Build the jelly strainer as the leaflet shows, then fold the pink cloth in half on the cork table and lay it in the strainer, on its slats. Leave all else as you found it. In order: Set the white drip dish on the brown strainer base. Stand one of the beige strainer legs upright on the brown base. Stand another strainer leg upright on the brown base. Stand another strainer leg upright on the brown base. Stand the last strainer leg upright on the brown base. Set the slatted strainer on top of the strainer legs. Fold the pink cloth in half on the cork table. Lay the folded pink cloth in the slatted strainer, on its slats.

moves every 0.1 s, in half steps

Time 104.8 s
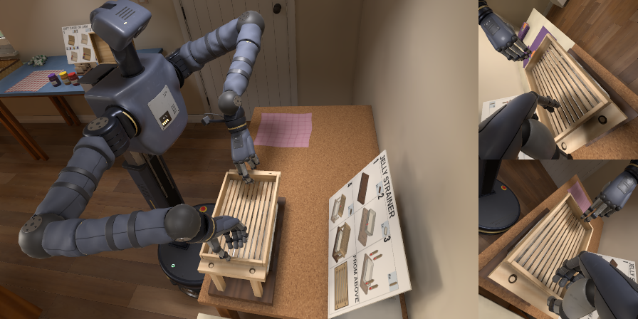C543 R468670344522594473526522594023t515528624i521566625m504566625r488566622l472568609e376619333 L483670419531594515514480597096t515509624i523397625m506396626r490461573l479463571e497589505

Lr500498489l500500485
Lm500499499r500499496l500499493
Lr500500497
hold
hold
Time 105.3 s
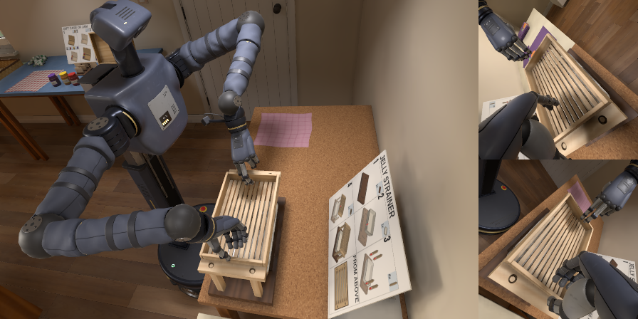C543 R468670344522594473525522594023t515528624i521566625m504566625r488566622l472568609e376619333 L483670419531594515514480597096t516512623i524394624m506394625r490460566l479461560e497589505

Rt500498501i500503501m500501500
Rt500488503i501514503m500509502r500493496l501497499
Rt500474502i502525502m501523503r501478480l504484493
Rt500467498i502532498m502531501r502475463l507472476
Rt501473496i502524496m502530498r503483456l506475460
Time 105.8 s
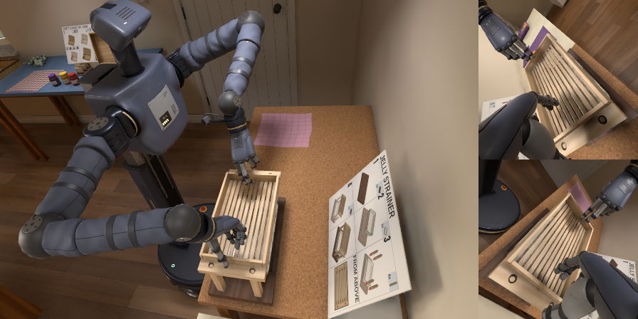C543 R468670344522594473525522594071t515504626i523591628m505587628r489544600l476551600e376619333 L483670419531594515514480597096t516512623i524394624m506394625r490460566l479461560e497589505

Ri501515497m501519497r501495470l502489461
Rr500501483l500498479
Rr500502494l500501491
Rr500501496
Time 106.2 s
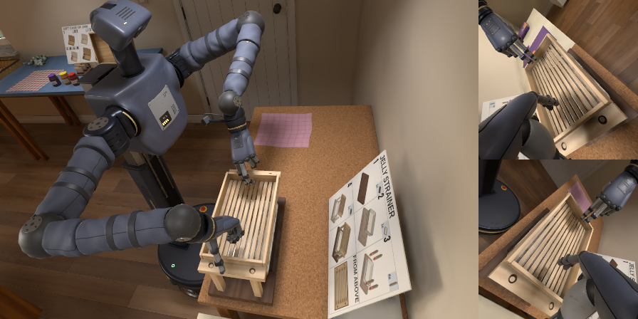C543 R468670344522594473526522594096t515489623i524606624m506606625r490540568l479538562e376619333 L483670419531594515514480597096t516512623i524394624m506394625r490460566l479461560e497589505

hold
Rt500503501i500497501m500498500 Lt499496501i500503501m500502500
R502494501t500516501i500486501m500490500 L500490500t499484501i500514501m500511500
R502488501t500517501i500485501m500488500 L500478500t500483501i500515501m500513500e494484505
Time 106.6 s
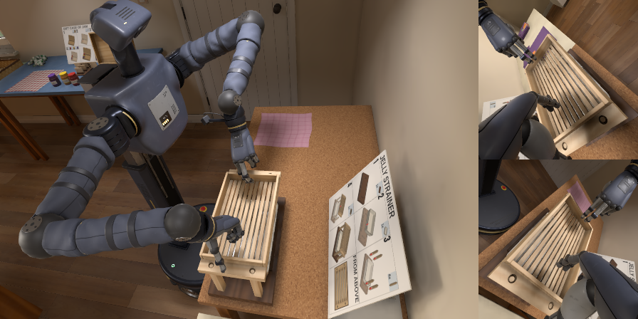C543 R468669344522594473525522594085t516498624i524596626m506600625r490540566l479539560e376619333 L483668419531594515514480597085t515502624i524404626m506401625r490460566l479461560e497589505

R499484502t500514500i500488500m500488500e500492500 L500454500t500486500i500512500m500512500e492474511
R499484502t499513500i500489500m500488500 L499432502t500487500i500511500m500512500e490468517
R499490502t499508500i500488500m500488500 L499418502t500492500i500512500m500512500e487464521
R500496500t500507500i500495500m500488500 L500416500t500493500i500505500m500512500e486466519
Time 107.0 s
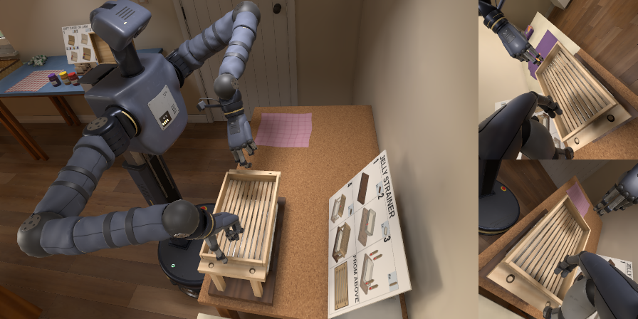C543 R468666344522594473525522594055t515513624i524581625m506584625r490540566l479539560e376618333 L483653419531594515514480597055t515488624i524419626m506416625r490460566l479461560e495582508

Ri500495500m500495500 L500432500t500493500m500501500r500500499l500500499e489476514
Rt500499500i500499500m500499500 L500456500t500501500i500501500m501500500e493484510
Rt500505500i500496500m500499500r500500499l500500499 L503478500t500499500i500503500m500502500e496492505
Rt500501500i500499500m500499500r499500500 Lt501492499i500507499m500508499r500499498l500499499e499498502
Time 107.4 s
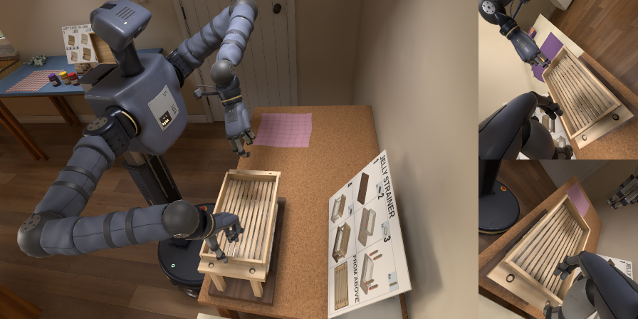C543 R468666344522594473525522594049t515516624i524578625m506580625r490540566l479539560e376618333 L484645419531594515514480597050t515485624i524421626m506420625r490460565l479461559e493578510

Rt500508499i500496499m500495499r500500499l500500499 Lt500499500i500502500m500503500r500500501l500500501
Rt500499500i500501500m500498500r500500501l500500501 L499500502
Ri500501500
B498500506
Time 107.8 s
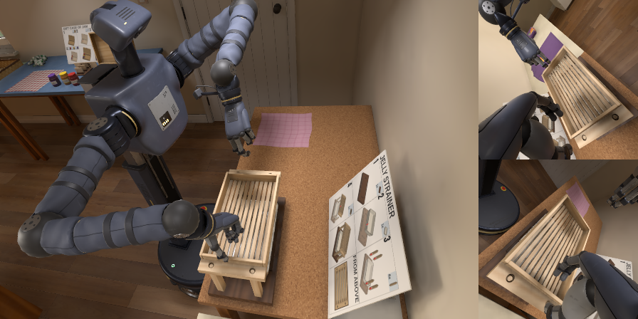C543 R468666344522594473525522594047t515516624i524578625m506578625r490540566l479539560e376618333 L483645419531594515514480597047t515484624i524422626m507422625r490460566l478461560e493578510

B494500518
R500500503l500500499 B489500535
L499498504 B484499552
R500496507 B481499565
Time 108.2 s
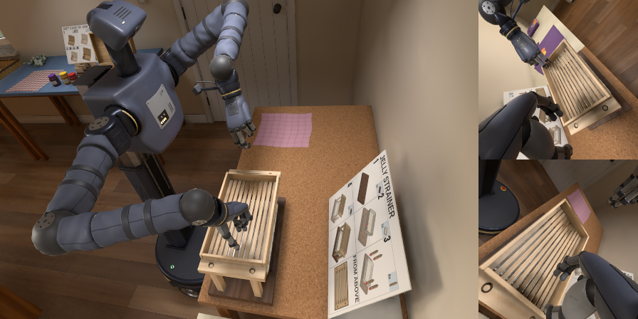C543 R476667355524594475516521596048t515516624i524578625m506578625r490540567l478539559e384618334 L484645431529594518504479598048t515484624i524422626m507422625r490460566l478461560e485578520

L500498507 B478498573
R500498503 B477498577
R500500500 B477498577
B479498572
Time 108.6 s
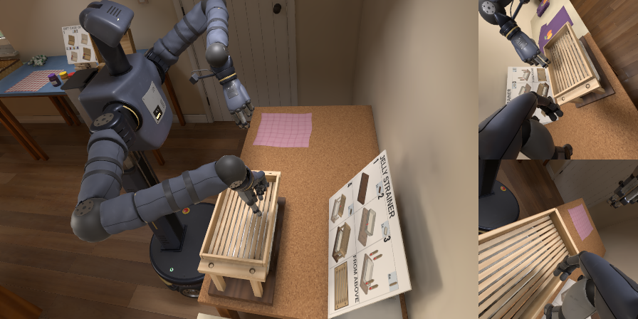C543 R489666379529594481495522598048t515516624i524578625m506578625r490540567l478539559e404618340 L481645455525594524484480597048t515484624i524422626m507422625r490460566l478461560e465578543

B482498562
B486498548
R500502497 L502502497 B490499530
B495499513
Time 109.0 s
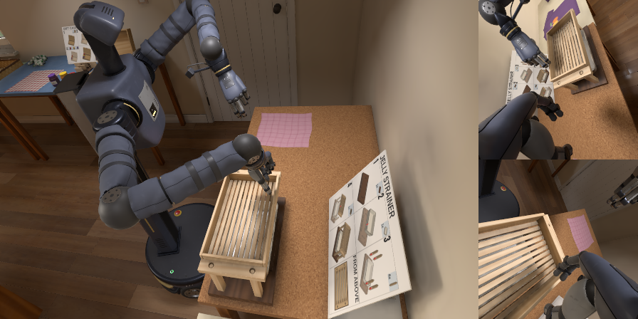C543 R495666395531594484483522596048t515516624i524578625m506578625r490540567l478539559e417618346 L478645469522594526472480594048t515484624i524422626m507422625r490460566l478461560e448578555

R500502493 L500500493
L501500496
hold
R499498502
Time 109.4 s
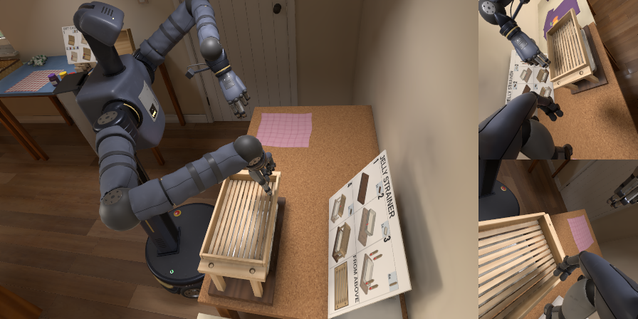C543 R495666394531594484483521596048t515516624i524578625m506578625r490540567l478539559e417618346 L478645468522594527472480594048t515484624i524422626m507422625r490460566l478461560e448578555

hold
hold
R500500500
hold
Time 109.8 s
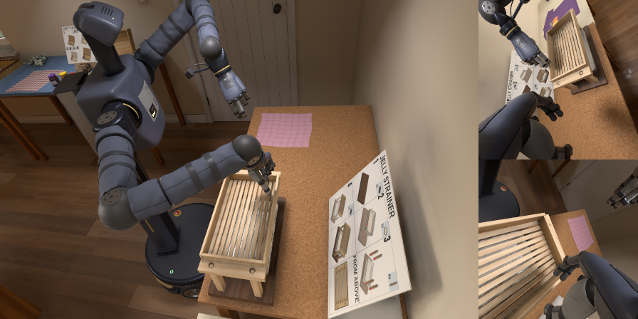C543 R495666394531594484483522596048t515516624i524578625m506578625r490540567l478539559e417618346 L478645468522594527472480594048t515484624i524422626m507422625r490460566l478461560e448578555

hold
R502494514502504501500 L506508512499498502500 B500500500
R505490531503512500500 L513516527497496500500
R510490557504522501500 L524532548494490501500
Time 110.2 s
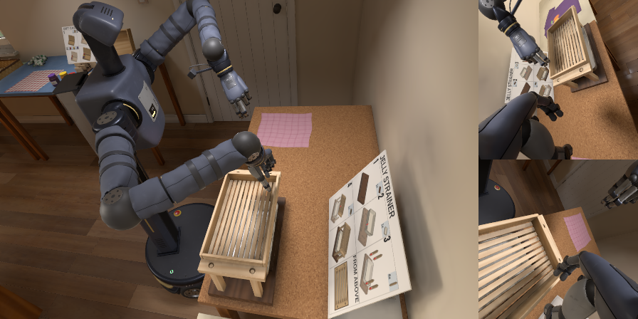C543 R496665398530594484490520597048t515516624i524578625m506578625r490540567l478539559e418618346 L480648472521594526470481594048t515484624i524422626m507422625r490460566l478461560e448580558

R514494582508530503500 L534544565493486502500
R518504600508536503500 L543554579492484504500e493536564
R519514609510542503500 L548560587490484503500e488542571
R520520611510542503500 L548560590490482503500e485548571
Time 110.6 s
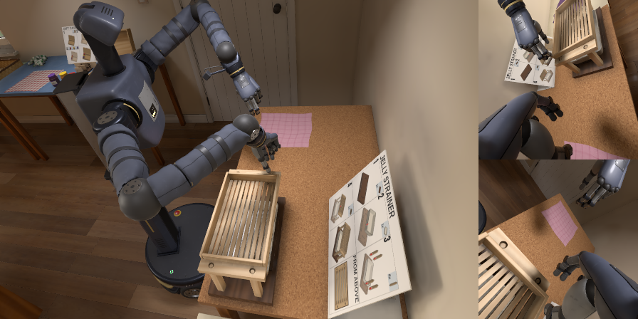C543 R499667420522596483517514598048t515516624i524578625m506578625r490540567l478539559e427617350 L489660489516596522459486590048t515484624i524422626m507422625r490460566l478461560e446588571

R518524610510542503500 L546560589492482504500e483548564
R518530610512542501500 L548560587492482504500e482548559
R518534607512542501500 L548562587490482503500e480548555
R518536607510542503500 L546562589490482503500e478550551
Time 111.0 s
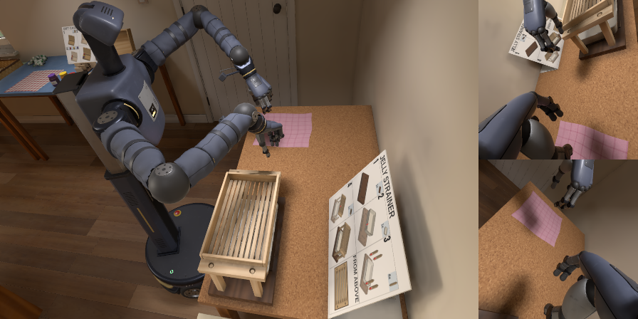C543 R502673444515598484547507588048t515516624i524578625m506578625r490540567l478539559e442617360 L499673509510598517447491585048t515484624i524422626m507422625r490460566l478461560e442599584

R519536606510542503500 L548560590490482503500e479548542
R519538606509542502500 L548560590490482503500e482548534
R519542606509542502500 L548560587490484503500e484546528
R520544604512542501500 L548562587492482504500
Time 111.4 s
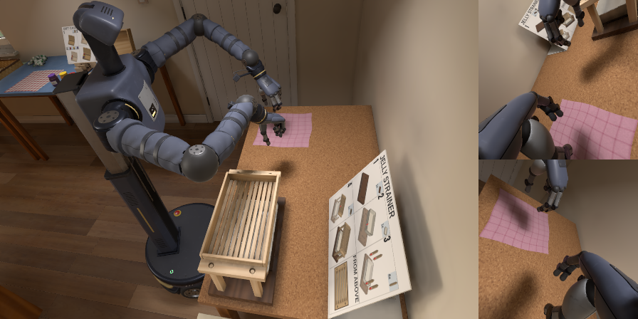C543 R506682468508599488572503570048t515516624i524578625m506578625r490540567l478539559e457621378 L509687528505599510437495578048t515484624i524422626m507422625r490460566l478461560e438609593

R520544601512542501500 L546560589492482504500
R520546601509540502500e544538602 L546560589490482503500
R518550600509540502500e537538609 L548560587492482501500
R516554599509540502500 L546562583492484501500
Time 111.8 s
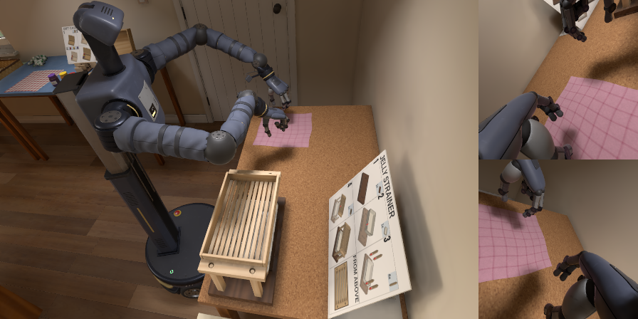C543 R509692490503600494589501545048t515516624i524578625m506578625r490540567l478539559e466630401 L518700547502600504427498569048t515484624i524422626m507422625r490460566l478461560e436621595

R517558595509538502500 L542562578492484501500
R516564586507536500500 L532558561494488501500
R513568574506532502500 L520552540497492500500
R510568554504522501500e490540577 L511538518
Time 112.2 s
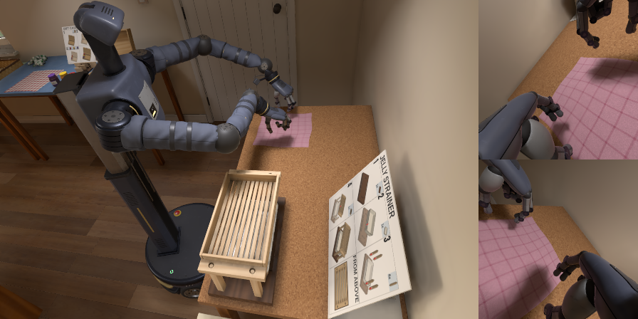C543 R512706509499600499597501522048t515516624i524578625m506578625r490540567l478539559e467641424 L524713559500600500422500562048t515484624i524422626m507422625r490460566l478461560e436633593

R508562533503514500500e488532553 L504524505500498500500
R505546514501508498500e490524530 L501510498
R500528503
R498514499
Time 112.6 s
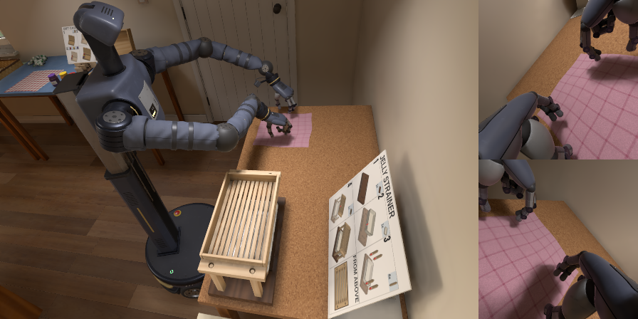C543 R512715512500600500598500517048t515516624i524578625m506578625r490540567l478539559e465647432 L525715559500600500422500562048t515484624i524422626m507422625r490460566l478461560e437635592

hold
hold
R497518498501500496500 L496518502498500496500
R494534498502502491500 L490536503495500494500
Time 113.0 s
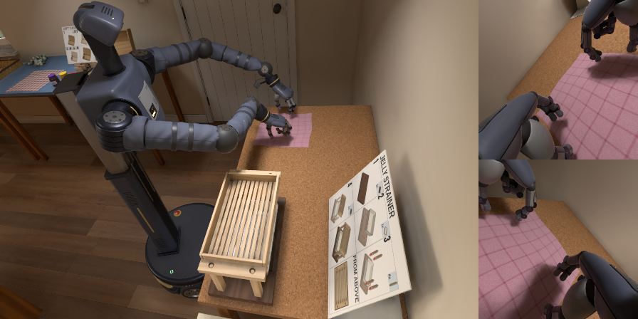C543 R512718512502600500598498517048t515516624i524578625m506578625r490540567l478539559e465648432 L524718559502600499422502562048t515484624i524422626m507422625r490460566l478461560e436636592

R493540500 L490540503e493524500
R497534500 L497534500497500498500e500518493
R501526498 L501524498
R505514496 L504516498
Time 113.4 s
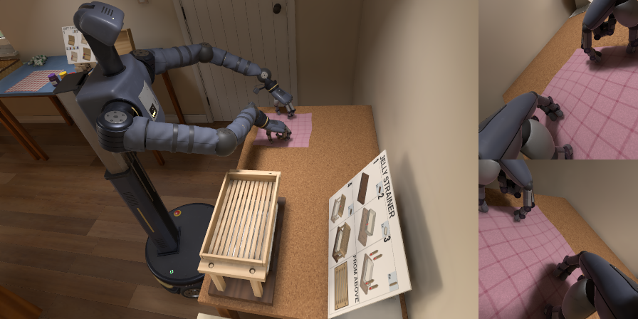C543 R512724512504600501599496517048t515515624i524578625m506578625r490540567l478539559e463652433 L524724559503600497422505562048t515485624i524422626m507422625r490460566l478461560e436641592

R514506495 L514506495
R522506494 L522506494
R522506494499500502500 L521506495503500502500
R516506495498500506500t498505500 L512508497505500506500t499496500
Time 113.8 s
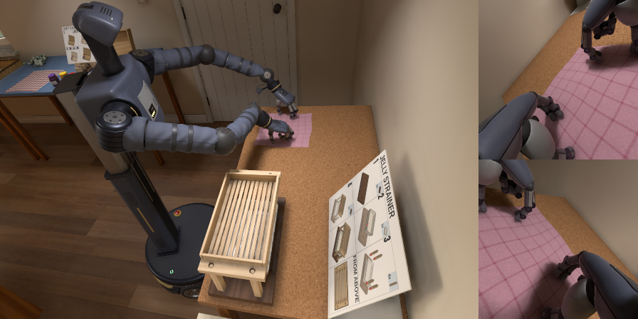C543 R515724511502600501599498517053t517511624i524578625m506578625r490540567l478539559e463652434 L527724559502600499422502562052t517489624i524422626m507422625r490460566l478461560e438642588

Rt498506500 L507506498
Rt498507500 Lt497493500
R504504498t499506500i500498500m500498500r500500499 Lt498495500i500501500m500501500
Rt500510499i500496500m500496499r500500497l501501498 Lt499491499i500504499m500504499r500499498l501500498
Rt500513499i500494500m500494499 Lt499486499i499507499m500506499r500500497l501500497
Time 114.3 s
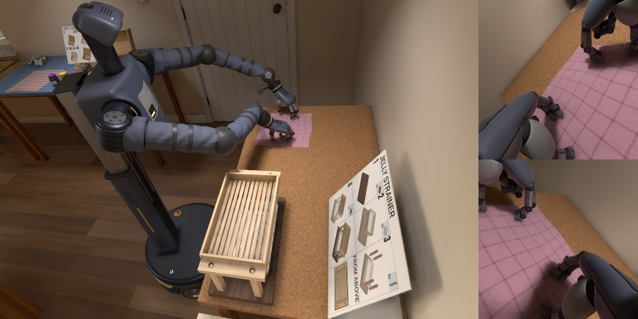C543 R515724511501600500599499517048t516513624i524577625m506576625r490540565l478539559e463652434 L527724559500600499421501562050t516488624i524423625m507423625r490460566l479461560e440642587

Rt500511499r500500497l501501497 Lt500485498i499507499m500506499
Rr500500497 Lt499500500i500501501m500501501r500500501l500500501
R503504500t500512498i499495499m500495499r500500497l500500498 L501504498i501502501m500503501
R502504501t500514498i499494499m500494499r500500497l500500498 L497504498t499506501i501503501m500503501
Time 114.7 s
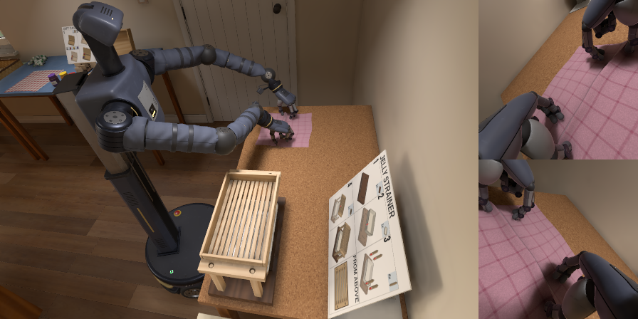C543 R515724511501600500599499517036t516520624i523571625m506571624r490540562l479540556e463652434 L527724558501600499421501562038t516481624i523429625m507427625r491460565l479461559e440642587

R498504503t500514498i499494499m500494499r500500497l500500498 L494504498i500505500m500505500
R496504505t501511498i500495499m500496500l500501498 L491504498i500506500m500505500
R496502505t501509498i500495499m500496500r500501497l500501498 L492504501i500506500m500505500
R496502505i500495500m500496500l500501498 L492504501i500506500m500505500
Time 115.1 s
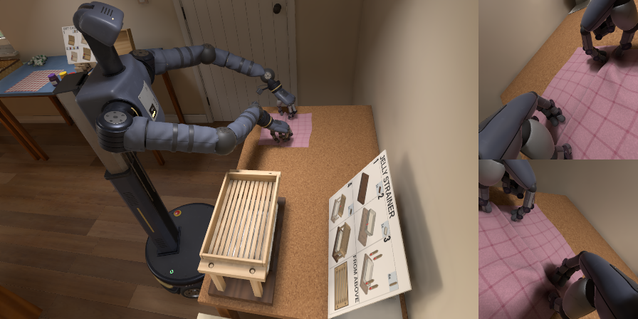C543 R515724512501600500599499517015t516534622i523565624m506564623r490540559l478541553e463652435 L526724558501600499422501562034t514483624i524434626m506434625r491460566l479461559e439642588

R495502506t500504500i500496500m500496500l500501498 L491504498i500507499m500505500
R494502505t500503500i500496500m500497500r500501499 L490504500i500508499m500505500
R494502505t500504499i500495499m500496499 L490504500i500507499m500505500
R494502505t500504499i500495499m500496499r499501499 L491504498i500505500m500505500
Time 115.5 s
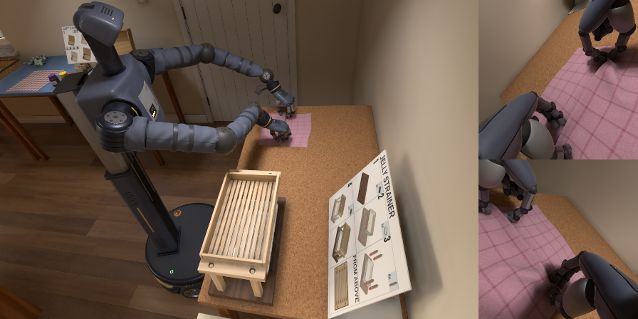C543 R514724513501600500599499517007t516539621i523561624m506560623r490541557l478542551e463652435 L525724558501600499422501562027t513483624i524442625m506440625r491460566l479461559e438641589

R494502505t500504499i500495499r499501499 L491504498i500504500m500505500
R494500505m500498500 L491504498i500505500m500505500
R494500505t500502500i500497500m500498500r500501499 L490504497i500505500m500505500
R495500506t500502500i500497500m500498500 L488504499i500505500m500506500
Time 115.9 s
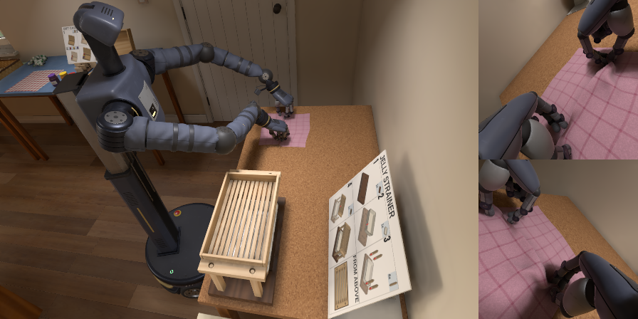C543 R513725514501600500599499517000t516542621i523557623m506557623r490542556l478542551e462653436 L524724557501600499422501562022t513484624i524448626m507446626r491460566l479461559e437640590

R495500506t500503500m500497500e496508502 L490504500i500505499m500506500
R496500505i500497499e493514502 L490504500i500504499m500506500
R496500505t500504499i499496499m500496499e493514500 L490504500t501490499i499502499m499502498
R496500505t500505499e493512502 L490504500t501483498i498504499m499504497r500500498l500499498
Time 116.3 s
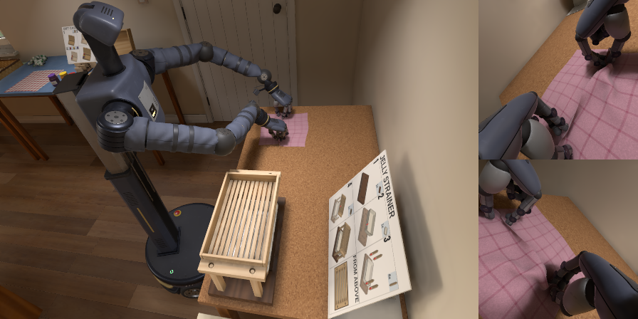C543 R512724515501600500599499517000t516542621i523556624m506555624r490543556l478542551e461655436 L522724557501600499422501562016t514483625i524453625m506452625r491460566l479461559e437640591

Re493512500 Lt502479497i498506498m499505497r500500497l501500497
Ri500495499m500496499 Lt502482497m500505498l501500497
R501500498t501506498 L500498497t501488498i499505498m500505499r500500497l501500498
R500496500i499494499 L500494497t501490498m500505499r499500497l500500498
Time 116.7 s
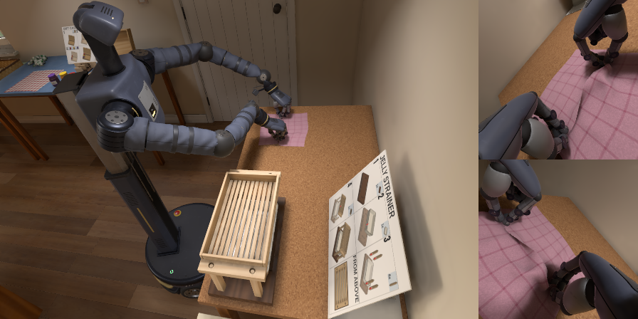C543 R511724515501600500599499517000t516542622i523556625m506555624r490543556l478542551e460656436 L521724557500600499422501562000t515468623i522457623m506456623r491460562l479461556e436639591

R500490500t500507498i499494498m499495498 L500490500l500500498
R500482500 L500484503t501490497r500500497l500500498
R500474500i499494498 L499474502l500499498
R500466500t501508497m500495498 L498464499t501489497r500499497l500499498
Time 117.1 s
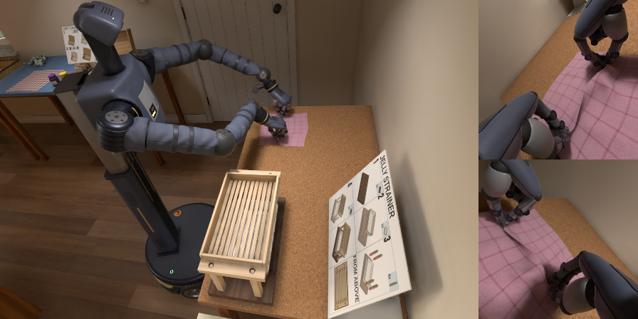C543 R511721515501600500599499517000t516542622i524555625m506555624r490543556l478542551e461655435 L521721557501600499422501562000t516467623i522459622m507456624r490460559l479460553e436637593

R500458497 L500458500l500499498
R498452499m500494498 L500454500e497464510
R500454500 L500454500i499501499r500499499l500499499e494464511
R500460500 L501458498
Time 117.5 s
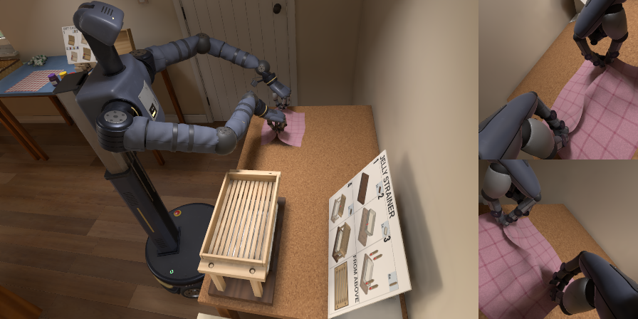C543 R511711515501600500599499517000t516541623i523555625m506554625r490543556l478542551e463651434 L522711557501600499422501562000t516467623i522458622m507456624r490459557l478459552e435630595

R500474500i499493498 L500474500r500499499l500499499
Lr499499499
Rt501509497 L500498500r499498499
hold
Rt500510497
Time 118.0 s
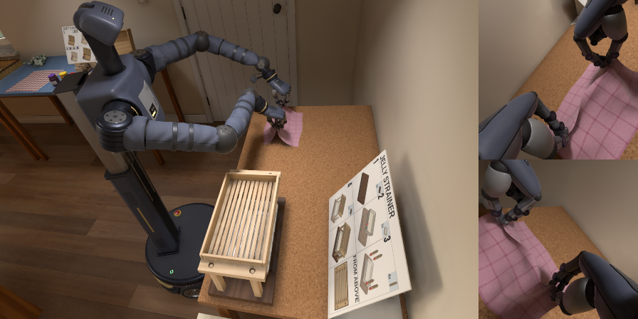C543 R511708515501600500599499517000t516541623i524554625m506554625r490543556l478542551e464650433 L522708557500600499422501562000t516467624i522459622m507456624r490457556l478458551e434629596

Rm500494497
R505494496 L506496499
R516488492i498493497 L517488497
R531472485t500510496 L534472495
R543456482 L548454493
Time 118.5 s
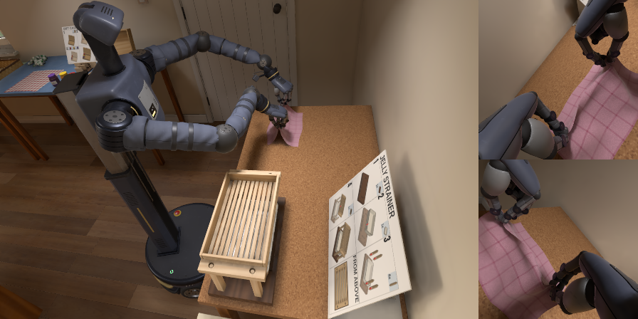C543 R515705514501600500599499517000t516541623i523554625m507554625r490543556l478542551e465648432 L525705557501600499422501562000t516467624i522459622m507456624r490457556l478458551e437629594

R551440481 L556440489502500501500
R554434480 L558434488
R554436480 L558436488501500498500
R551448481 L553448489
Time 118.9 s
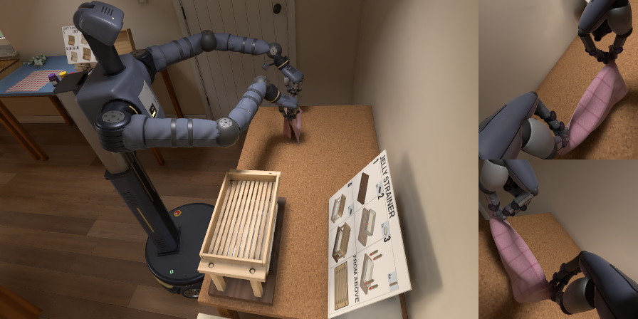C543 R527691510501600500599499517000t516541623i523554625m507554625r490543556l478542551e467641432 L538691554500600500422500562000t516467624i522459622m507456624r490457556l478458551e445626585

R537478487498498493500 L539478491499500492500e521498471
R519510494495500486500 L521512495498500486500e504510495
R490536503494500481500 L490536507495500479500e476522537
R461550513493500475500e493528490 L459548515493500475500
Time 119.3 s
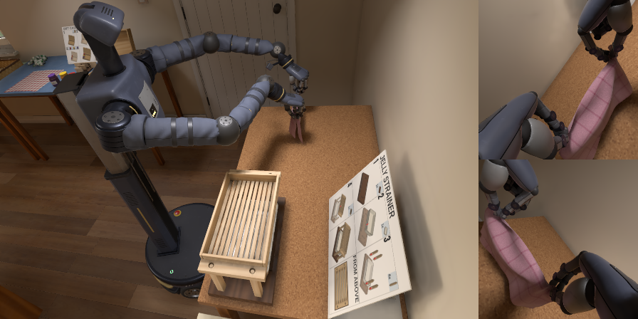C543 R531692508509600497598491517000t516541623i523555625m507554625r490543556l478542551e467641432 L543692553510600498422509562000t516467624i522459622m507456624r490457556l478458551e445627584

R441554516493500472500e490532493 L440554518492500474500
R433552517493500472500 L433552517492500474500
R435552517493500475500 L435552517493500475500
R438552517494500478500 L439554515492500477500
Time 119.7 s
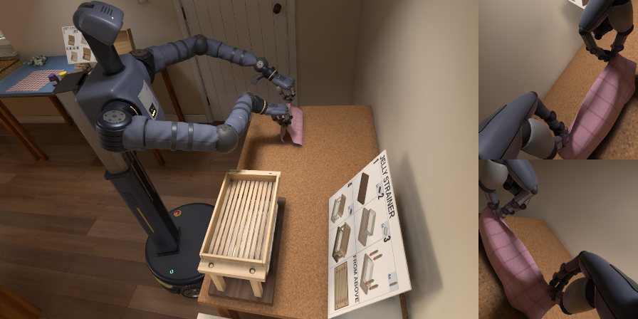C543 R518703511529595493594472518000t516541623i523554625m507554625r490543556l478542551e464649432 L530703557529596493426527561000t516467624i522459622m507457624r490457556l478458551e430635599

R442552514494500481500 L442554514494500478500
R444554516494500481500 L442552514493500480500
R445550517496500482500e467558521 L445548514493500482500
R451546513496500485500e459568515 L449546515496500485500
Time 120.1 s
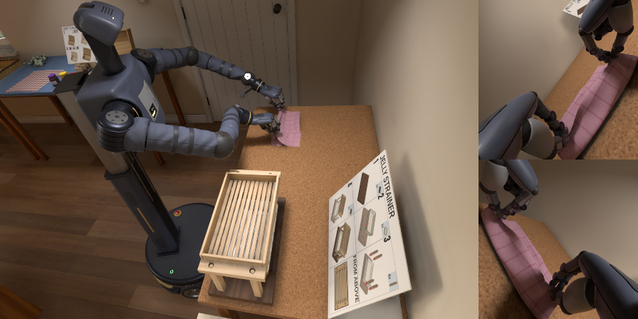C543 R507714515543590489589459519000t516541623i523554625m507554625r490543556l478542551e459660436 L518714560543590489431540560000t516467624i522459622m507457624r490457556l478458551e413650604

R458538509e460562510 L459538512
R468530506498500496500e465548507 L468532509500500497500
R478524503e472534504 L479522505
R486516502e480524503 L486516502
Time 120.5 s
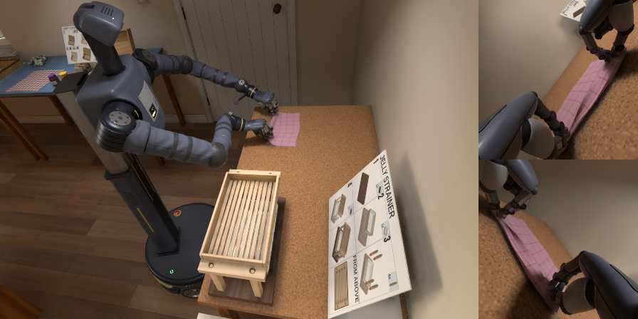C543 R499721516547588488587456520000t516541623i523554625m507554625r490543556l478542551e451671438 L511721562546588488432544559000t516467624i522459622m507457624r490457556l478458551e404658604

R493508502e490512500 L493506502
hold
L500500500
hold
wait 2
